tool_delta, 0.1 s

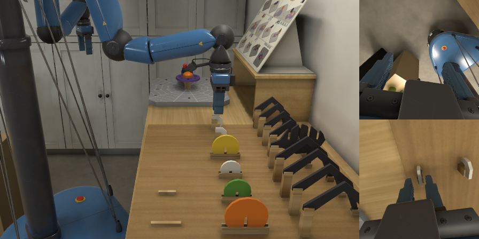R 125 390 1035, 0 100 0, 1 0 -100, 25. L -467 344 1730, 0 100 1, 54 1 -84, 94. Base. Camera 470, 0 38 92, 100 -1 0

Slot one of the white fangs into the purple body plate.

R499500516500500500495 L500500500 B500500500
